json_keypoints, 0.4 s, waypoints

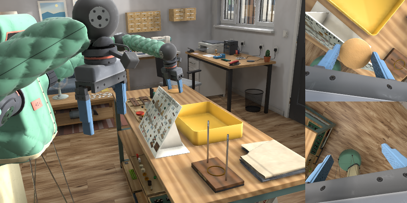R 587 -654 520, 0 0 -100, -43 -90 0, 110. L 782 226 322, 16 16 -97, 67 -74 -1, 70. Base. Camera 707 -1216 742, -3 95 -32, 100 2 -5
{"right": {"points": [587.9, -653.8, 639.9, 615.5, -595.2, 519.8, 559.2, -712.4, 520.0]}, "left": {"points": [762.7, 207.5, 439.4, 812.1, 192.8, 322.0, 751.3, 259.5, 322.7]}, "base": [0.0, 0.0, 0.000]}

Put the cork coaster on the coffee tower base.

{"right": {"points": [587.8, -654.0, 639.5, 615.5, -595.5, 519.4, 559.2, -712.6, 519.6]}, "left": {"points": [825.8, 73.9, 438.9, 871.1, 59.3, 321.6, 821.1, 122.4, 322.2]}}
